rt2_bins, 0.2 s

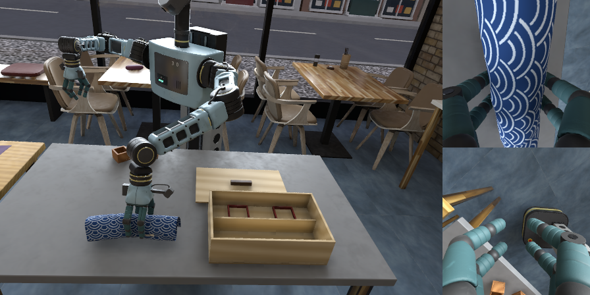R 331 -379 160, -1 0 -100, -100 -9 1, 27, tips 18 -21 131, 19 21 131, -19 21 131, -19 -21 131. L 620 380 59, 22 14 -97, 81 52 26, 56, tips 18 36 131, 19 -36 131, -19 -35 132, -19 37 131. Base. Camera 1020 904 704, -72 -49 -50, -60 80 8

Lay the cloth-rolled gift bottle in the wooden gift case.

0 128 128 128 128 128 128 194 128 128 128 128 128 128 128 128 128 128 128 128 117 142 164 127 127 132 166 128 128 128 128 128 128 128 128 128 128 128 128 128 128 128
